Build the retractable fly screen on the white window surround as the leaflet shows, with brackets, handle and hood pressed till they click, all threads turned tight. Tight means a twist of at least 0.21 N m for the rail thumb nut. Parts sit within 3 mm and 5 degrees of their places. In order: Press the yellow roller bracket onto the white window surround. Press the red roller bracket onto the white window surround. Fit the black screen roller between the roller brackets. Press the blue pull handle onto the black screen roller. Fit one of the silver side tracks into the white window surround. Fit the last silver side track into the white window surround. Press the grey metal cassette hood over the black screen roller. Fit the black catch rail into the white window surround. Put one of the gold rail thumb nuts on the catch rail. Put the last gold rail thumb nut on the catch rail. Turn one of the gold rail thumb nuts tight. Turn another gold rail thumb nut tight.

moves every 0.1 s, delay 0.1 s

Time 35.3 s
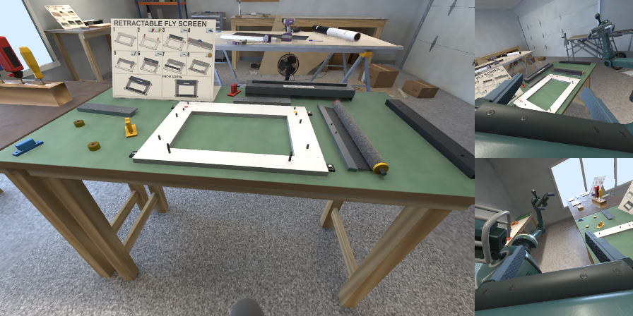C538 R552493304401512503505515599110e613560286 L427494306583511554546542422110e374558252 E502538

hold
R500498500 L500498500
R500492500e500493500 L500493500e500493500
R500485500e500485500 L500486500e501486501
R500480500e500480500 L500479500e500479500
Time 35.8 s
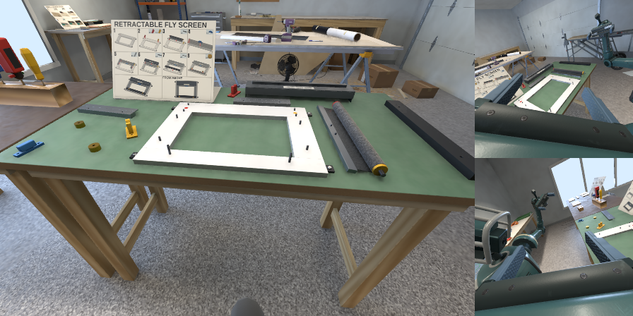C538 R552492304401512503504515599110e613559286 L427494306583511554546542422110e374558252 E502538

R500476500e500476501 L500475500e498474498
R500475500e500475501 L500475500e498474497
R500477500e500478500 L500477500e499477499
R500479500e500479500 L500479500e500480500
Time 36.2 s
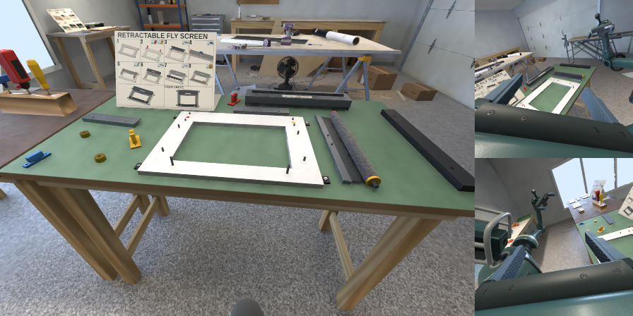C538 R552491304401512503504515599110e613558286 L427492306583511554546542421110e373556251 E502538

R500481500e500481500 L500481500e501482501
R500480500e500481500 L500480500e500481501
R500481500e500482500 L500481500e500481500
R500482500e500482499 L500482500e500482500
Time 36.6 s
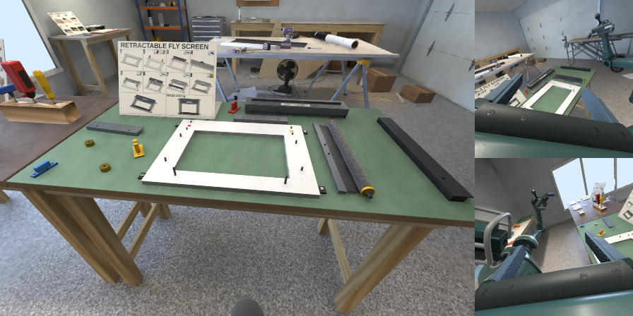C538 R552491304401512503504515599110e613558286 L427492306583511554546542422110e373556251 E502538

R500481500e500481499 L500481500e500481500
R500482500e500482499 L500482500e501483501
R500487500e500487498 L500487500e502489503
hold
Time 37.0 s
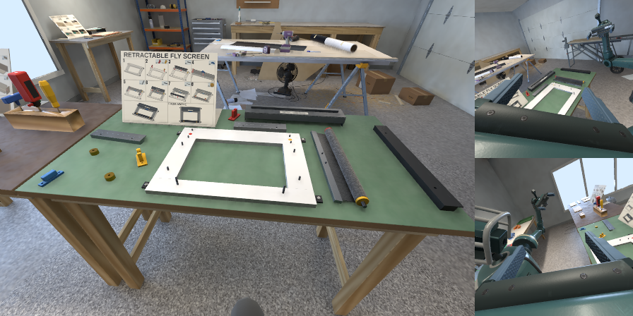C538 R552492304401512503505515599110e613560286 L427493306583511554546542422110e373558251 E502538

hold
hold
hold
hold
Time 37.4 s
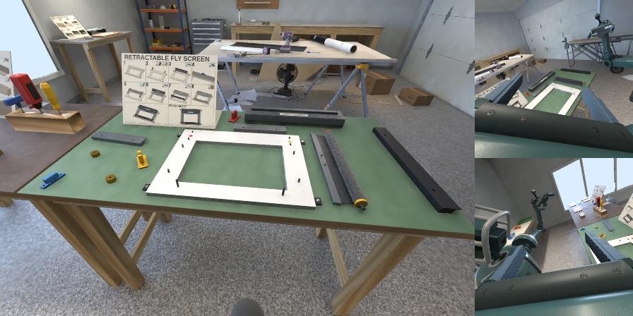C538 R552493304401512503505515599110e613560286 L427494306583511554546542422110e374558252 E502538

R514497507500503497500
R529495515501507494500
R541496520501509493500
R547499523501511491500
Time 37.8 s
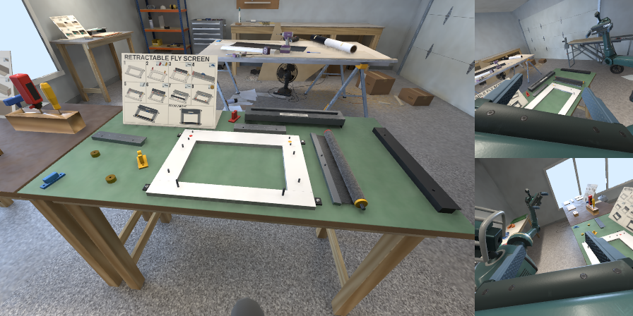C538 R564491310402518511514514598110e617554283 L427494306583511554546542422110e374558252 E502538

R548504525501512490500e519479482
R548511524500513489500e524482472
R541526520499513489500e524493468
R532540516499513489500e520508468
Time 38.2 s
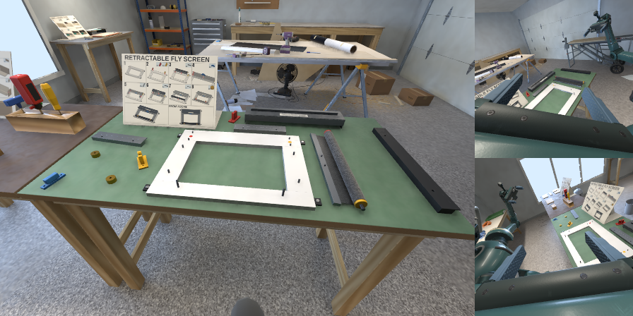C538 R584497320410533529534510594110e626548272 L427494306583511554546542422110e374559252 E502538

R521550512499513489500
R514553507498512490500 L500499500
R511555505498512491500
R510555505497511491500e510519462
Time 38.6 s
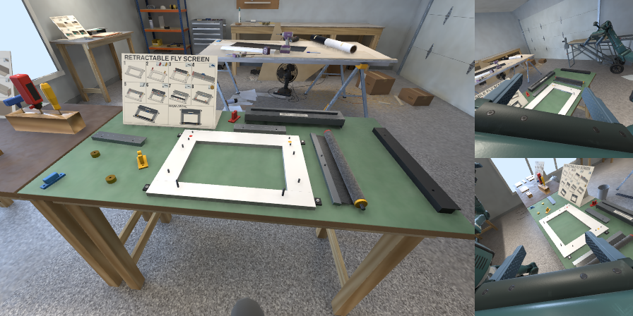C538 R591520324424547544553506585110e634556256 L427494306583511554546542422110e374558252 E502538

R510555504496511491500e506517467
R511555504496511491500e503519470
R510554504496511492500e499522476
R510550504496510492500e496523483
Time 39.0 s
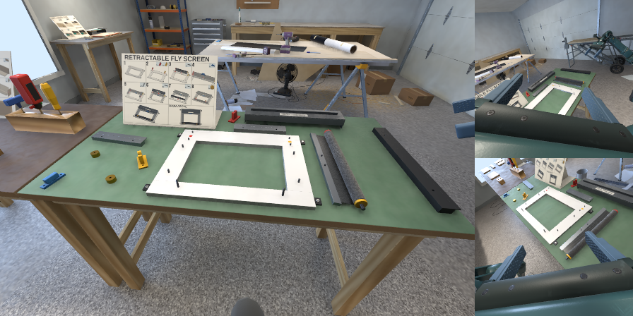C538 R596541326437557553565502576110e635562245 L427494306583511554546542421110e374558252 E502538

R508539502497508494500
R505526501497505496500
R502514501
R500504500499501499500
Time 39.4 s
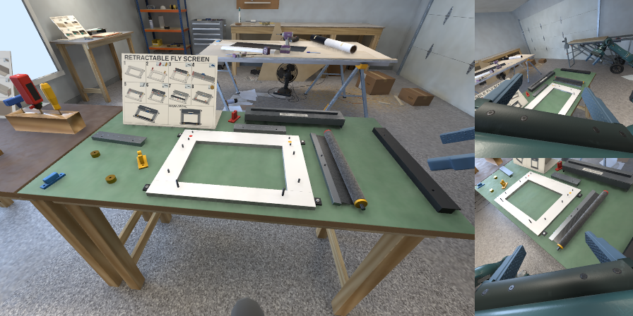C538 R598557327447564556573500568110e633571239 L427494306583511554546542422110e374558252 E502538

R500501500
hold
hold
L500501502499500500500
L499503505497499499500
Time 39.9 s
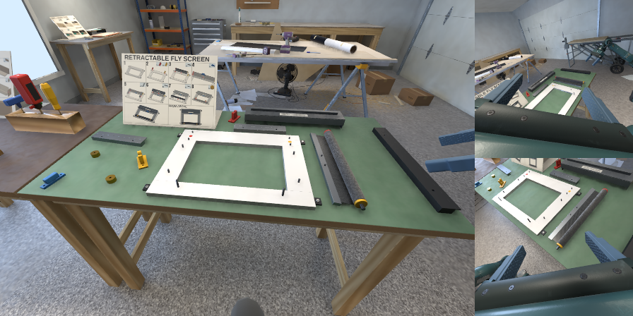C538 R598557327448564556573500568110e633571239 L427494306583511554546542421110e374558252 E502538

L499506511495497498500e501502502
L499509517493496498500e502502506
L499512521490495498500e502502507
L499516526487494497500e502502506
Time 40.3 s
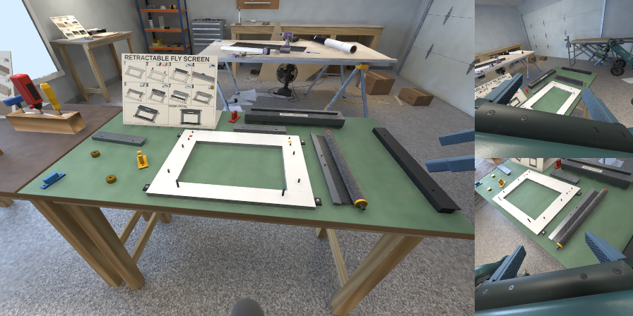C538 R598557327448564556573500568110e633570239 L427497311581514557550533420110e374559254 E502538

L499521531485493496500e503503508
L500525535483491496500e504504510
R500500500 L501529537482489496500e504503510
L501532539481488496500e505502512
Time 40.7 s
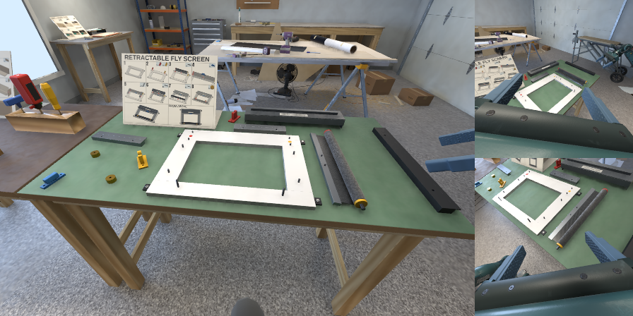C538 R598557327448564556573500568110e633571239 L427507326575524562561511422110e376560258 E502538

L502537540480487497500e505503512
L503540540479486498500e506501515
L504543540479485498500e506502514
L504545538480483499500e506501513
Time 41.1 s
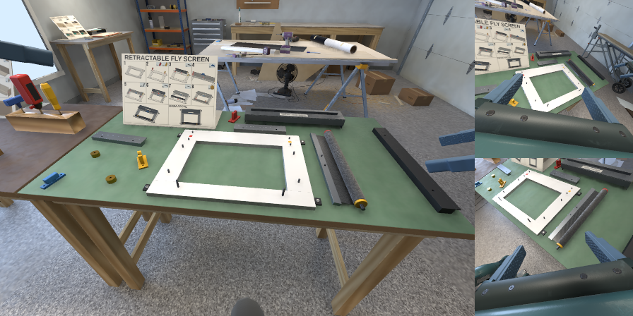C538 R598557327448564556573500568110e633570239 L428524343564541565575485436110e378561264 E502538

L505547536481482501500e507499515
L504547534483481502500e507498515
L503547531485481503500e507498514
L503545527487481505500e508497515
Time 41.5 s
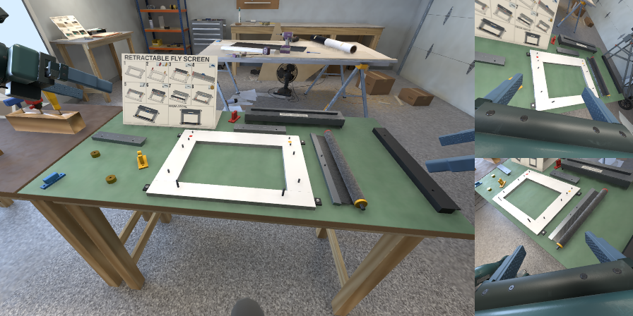C538 R598557327448564556573500568110e633570239 L430545359545560566590472465110e382560271 E502538

L502543525489480506500e508496515
L500539522492480506500e507495513
L498536520494481507500e508495514
L496531518497483508500e508494513
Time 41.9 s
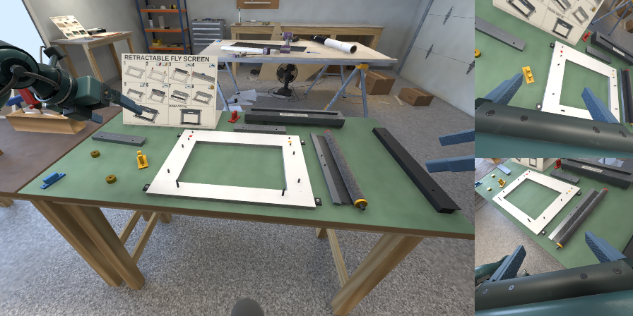C538 R598557327448564556573500568110e633571239 L431564370519573565597477497110e385558278 E502538

L496527515499484508500e508495512
L495522513501485508500e507493511
L495519512502487508500e506492510
L495514511504488508500e506494509
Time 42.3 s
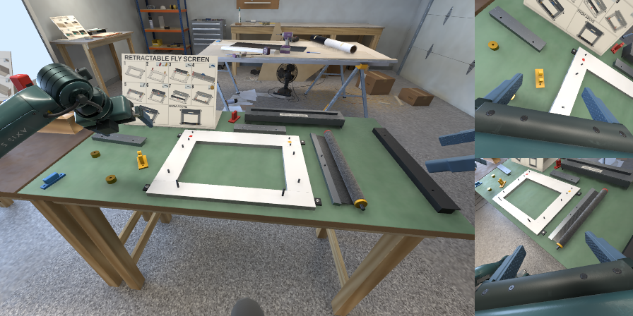C538 R598557327448564556573500568110e633571239 L429575376494574566597489521110e389555283 E502538

L495511509504490507500e506495508
L495509507504492506500e505494507
L495506506504494505500e503496504
L496504505504495504500e503497504
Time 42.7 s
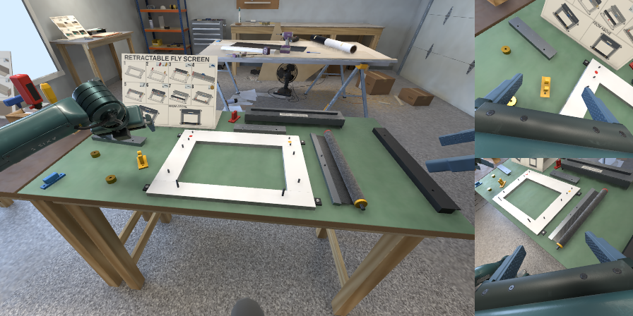C538 R598557327448564556573500568110e633570239 L427580380477569569594497534110e391553286 E502538

L497502504503496504500e503496504
L498501503502498503500e502499502
L499500501501499501500
L500501500
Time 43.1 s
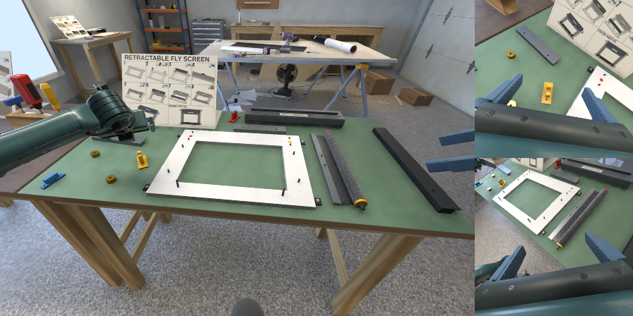C538 R599557327448564556573500568110e633571239 L425581382470565570592500539110e392553287 E502538

hold
hold
L500515500501500500460
L500529500501500500460
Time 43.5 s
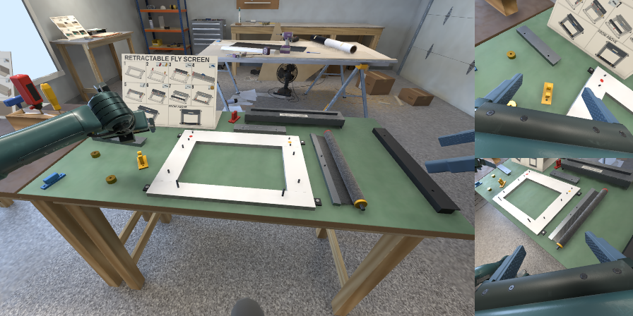C538 R598557327448564556573500568110e633571239 L426584382470564571592500539108e392554287 E502538

L499530500500500500460
L499522500500500500460
L500512500500500500460
L500504500500500500463
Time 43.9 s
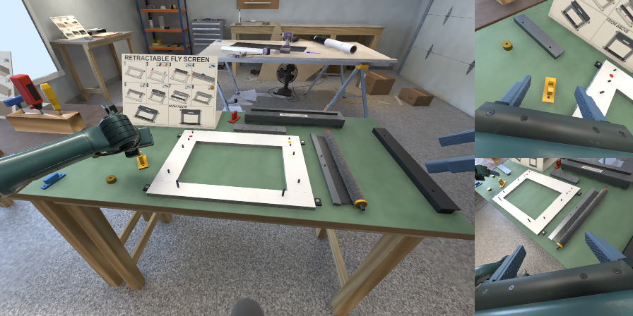C538 R598557327448564556573500568110e633571239 L426594382470564571592500539072e392558286 E502538

hold
hold
hold
hold
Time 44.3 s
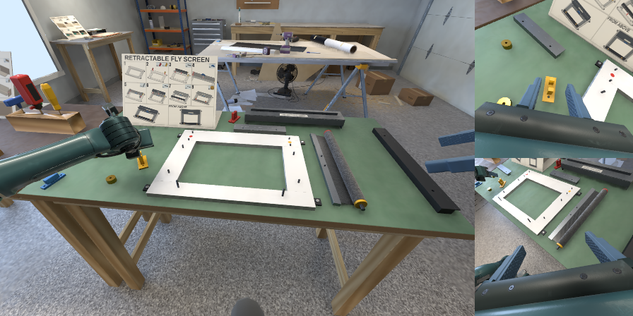C538 R599557327448564556573500568110e633571239 L426594382470564571592500539044e392558286 E502538

L500500500
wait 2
L499510504500498500500
L497519507500497500500e507503507
L497521508500497501500e507505506
L496518508501497501500
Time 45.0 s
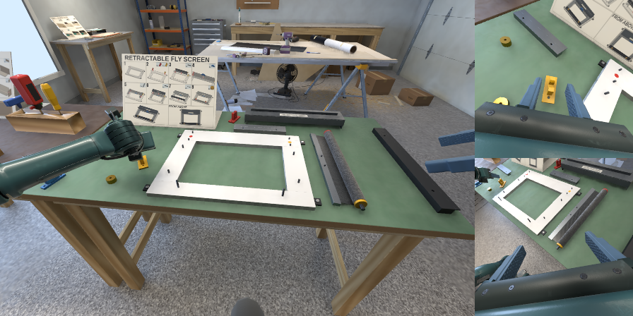C538 R598557327448564556573500568110e633570239 L425599384468564570591500542044e394559288 E502538

L496518508
L496517508
L496515507
L497512505
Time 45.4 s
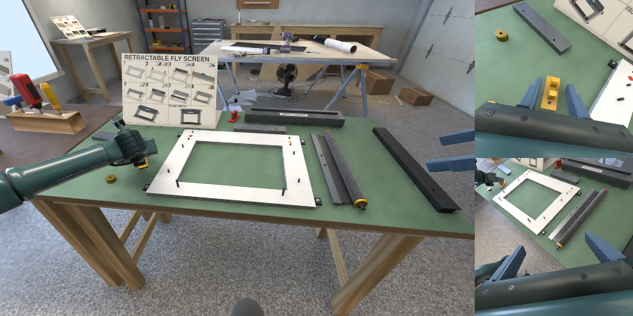C538 R599557327448564556573500568110e634570239 L423606387466564569590500543044e397562289 E502538

L498507503
hold
hold
L500500500500500500460
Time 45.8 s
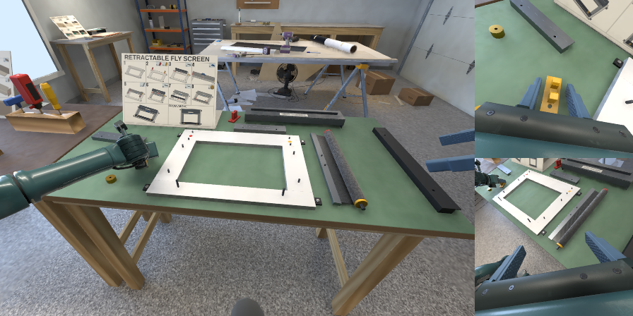C538 R599557327448564556573500568110e633570239 L422609389466564570590500543044e397563289 E502538

L500500500500500500460
L500500500500500500460
L500500500500500500467
hold
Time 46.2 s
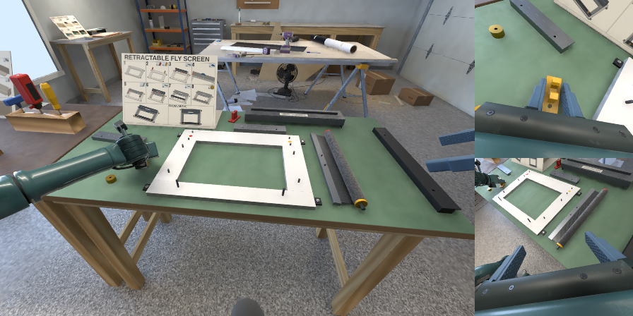C538 R598557327448564556573500568110e633570239 L422609389466564570590500543019e397563289 E502538

hold
hold
hold
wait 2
L502486499
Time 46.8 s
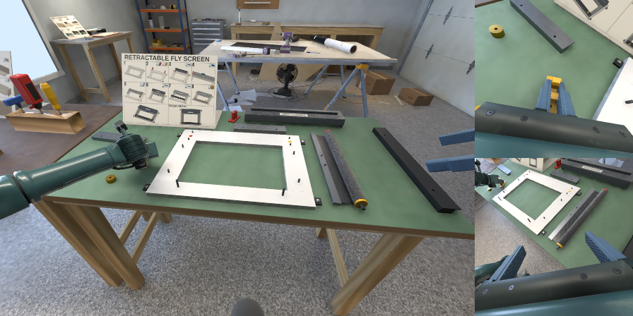C538 R598557327448564556573500568110e633570239 L422609389466564570590500543011e397563289 E502538

L504471498
L509460495
L515459491499499499500
L525472486
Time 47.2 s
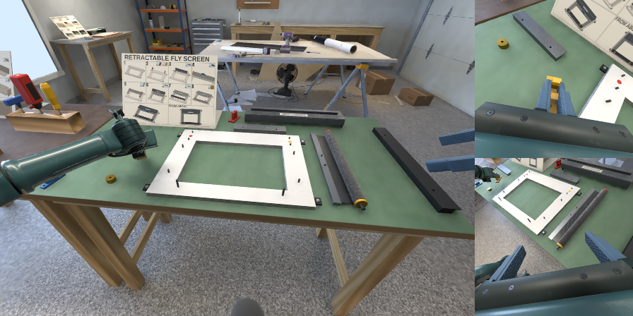C538 R598557327448564556573500568110e634570239 L426593386466564569590500544011e396558290 E502538

L533488483e508495508
L529498485500499501500
L520502490
L510503495
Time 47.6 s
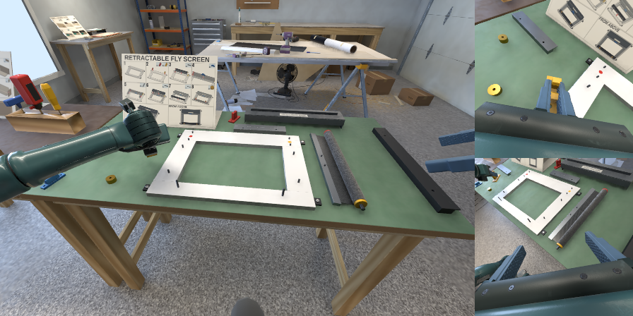C538 R599557327448564556573500568110e633571239 L438591380465564569589500545011e400557293 E502538

L503501498
hold
hold
B500500499
B503500493
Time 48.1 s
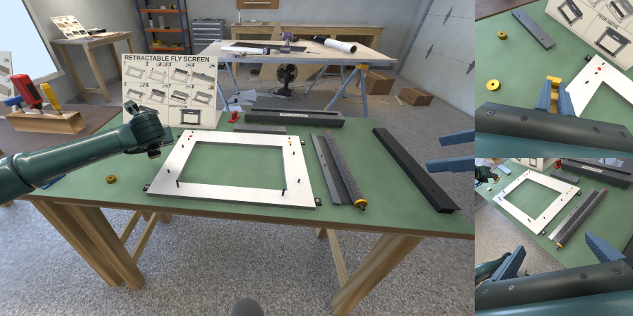C538 R598557327448564556573500568110e633571239 L439591379465564569589500545011e400557293 E502538

B508501481
L501501501 B514502468
B519503456
B523503445
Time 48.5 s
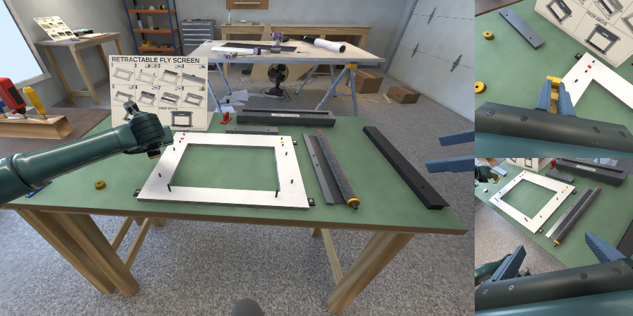C538 R599557327448564556573500568110e634571238 L439591379466564569589500545011e401558297 E502538

B526503437
B529503432
B530504428
B530504427
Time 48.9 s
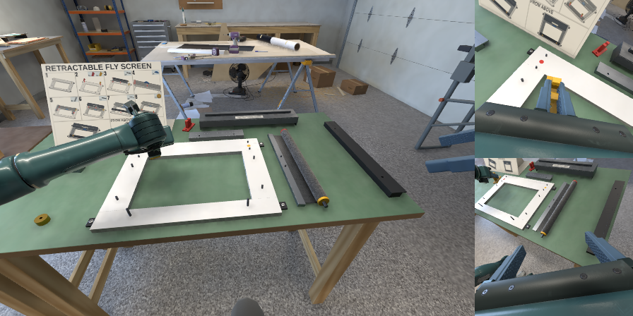C538 R599557327448564556573500568110e634571237 L439591379465564569589500545011e402558298 E502538

B530503429
B528503434
B525503441
B520502450
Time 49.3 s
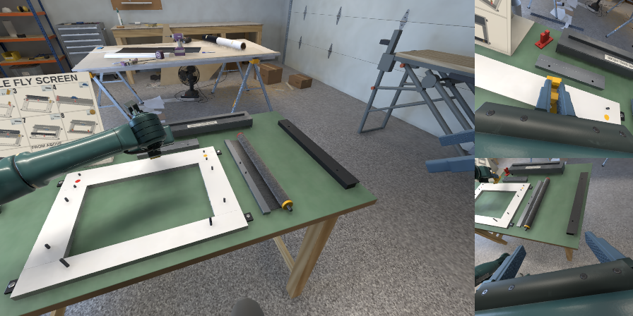C538 R598557327448564556573500568110e633571237 L439591379465564569589500545011e401557296 E502538

B516502461
B511502474
B505501487
hold
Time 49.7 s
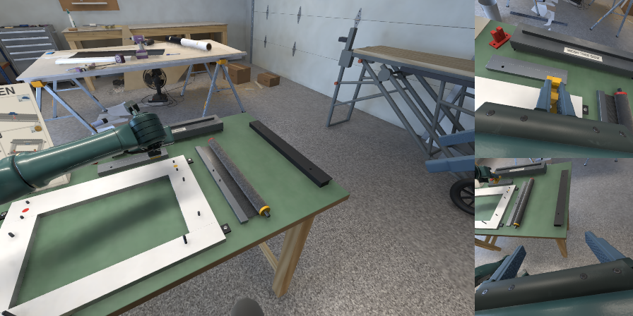C538 R598557327448564556573500568110e633571239 L439591379465564569589500545011e400557293 E502538

hold
hold
hold
hold
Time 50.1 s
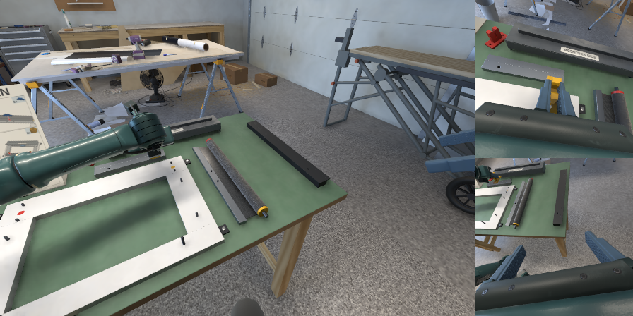C538 R598557327448564556573500568110e633571239 L439591379465564569589500545011e400557293 E502538

L502499499
L509498495
L518497491
L527499487
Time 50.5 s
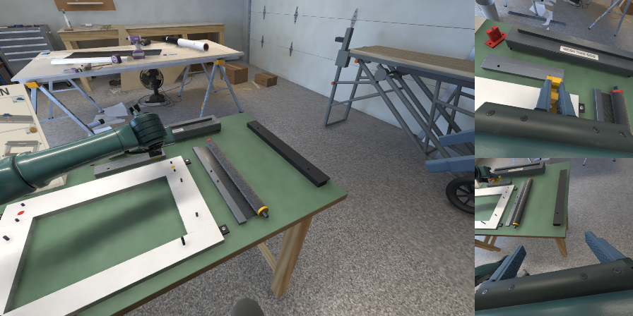C538 R599557327448564556573500568110e633571239 L442590378466564569589500545011e401558294 E502538

L531503484500499500500
L527512486
L520519489
L513519493e507505503
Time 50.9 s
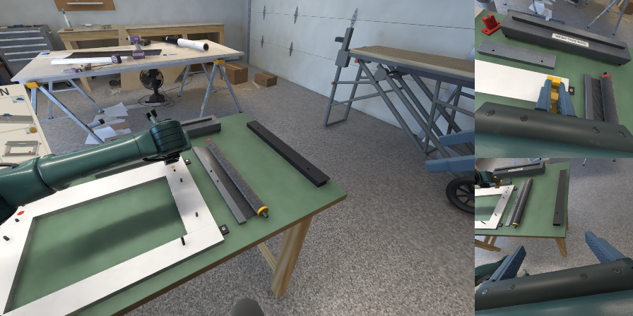C538 R598557327448564556573500568110e633571239 L454594372465564569589500546011e407561297 E502538

L507514496e504501502
L503506499e502500501
hold
L500500500
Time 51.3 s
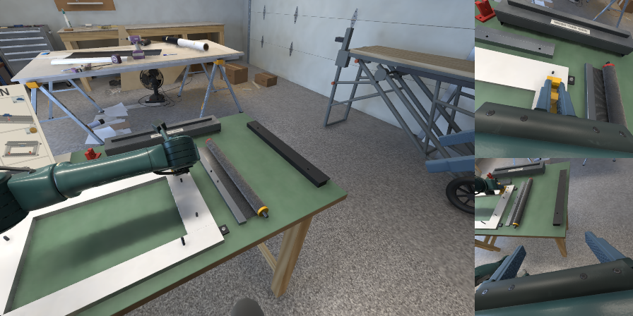C538 R599557327448564556573500568110e633571239 L457599370465564569589500546011e408562298 E502538

L500500500
L499500501
L495501508501499500500
L491502515
L490503517501500500500
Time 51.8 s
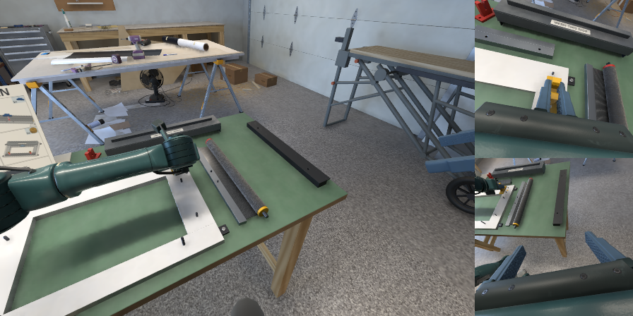C538 R598557327448564556573500568110e633571239 L456599372465564569589499546011e408562298 E502538

L490504516
L493506511
L497507505
L499505501
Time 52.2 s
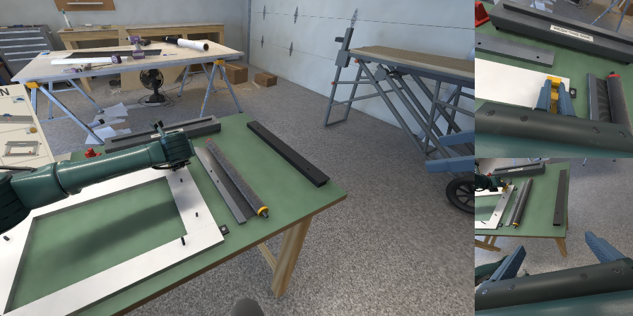C538 R599557327448564556573500568110e633571239 L452601378465563569589499546011e409562298 E502538

hold
L500500500
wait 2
L500502500
L500504500
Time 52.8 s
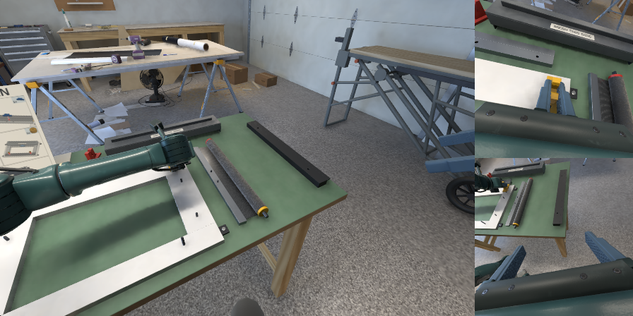C538 R598557327448564556573500568110e633571239 L452602378465563569589499546011e409563298 E502538

L501506500
L501506500
L500507500
L500509500
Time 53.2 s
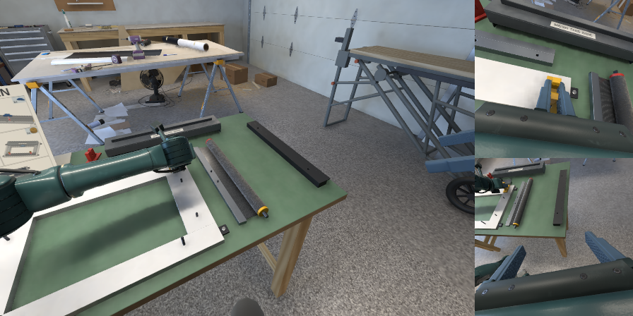C538 R599557327448564556573500568110e633571239 L452604379465563569589499546011e409563298 E502538

L500512500
L500514500
L500517500
L500519500
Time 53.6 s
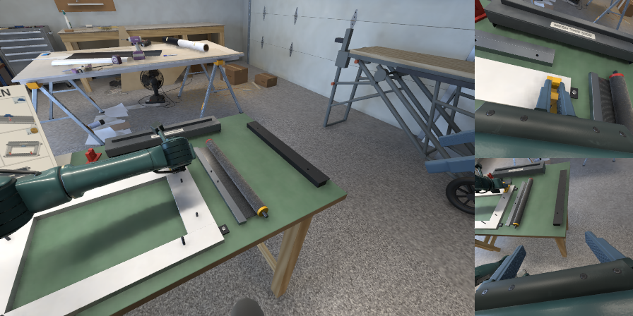C538 R598557327448564556573500568110e633571240 L452604379465562570589499546011e409564298 E502538

L500502501499500500500
L500502500
hold
hold
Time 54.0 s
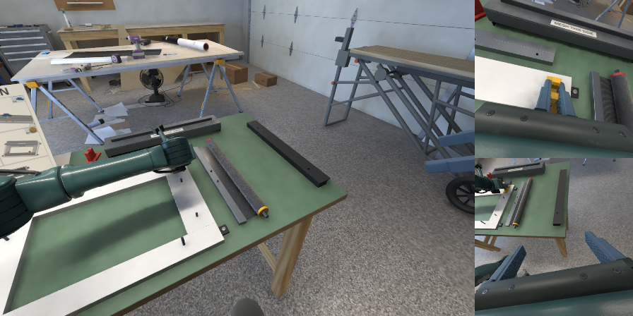C538 R598557327448564556573500568110e633571239 L452604378465563569589499546011e409564297 E502538

hold
hold
hold
L500502499
L500504499
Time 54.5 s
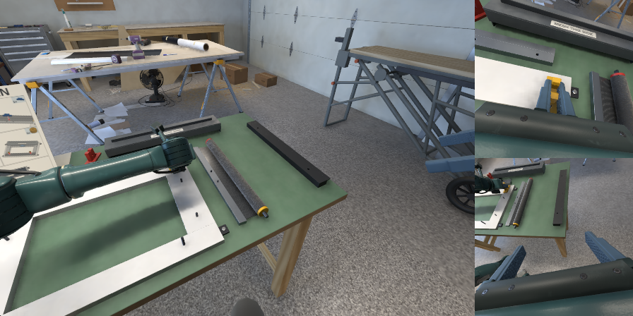C538 R599557327448564556573500568110e633571239 L452604378465563569589499546011e409564298 E502538

L500506500499500500500
L500505500
L500507500
L500510500
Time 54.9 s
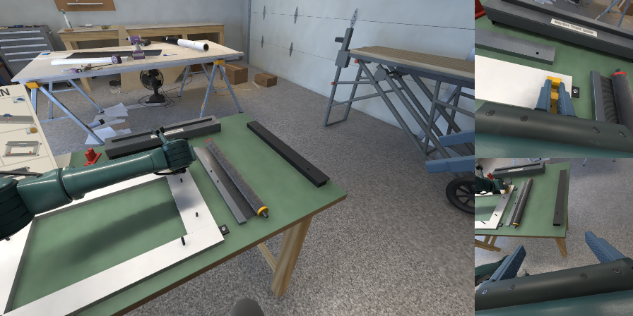C538 R598557327448564556573500568110e633571239 L452605379465563569589499546011e409564298 E502538

L500512500
L500514500
L500517500
L500518500
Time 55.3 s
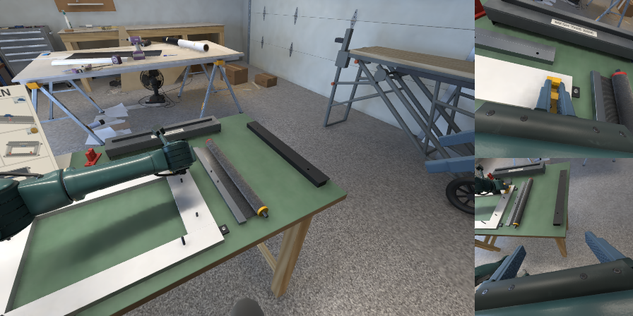C538 R598557327448564556573500568110e633571240 L452606379464562570589499546011e409565298 E502538

L500521500
L500523500
L500503501499500500500
hold
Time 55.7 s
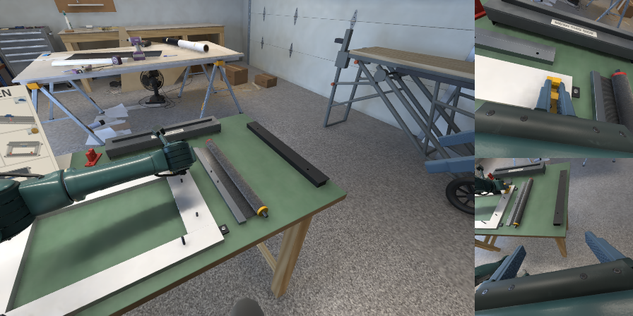C538 R598557327448564556573500568110e633571239 L452605379464562570589499546011e409565298 E502538

hold
hold
hold
hold
L500501501500500500500
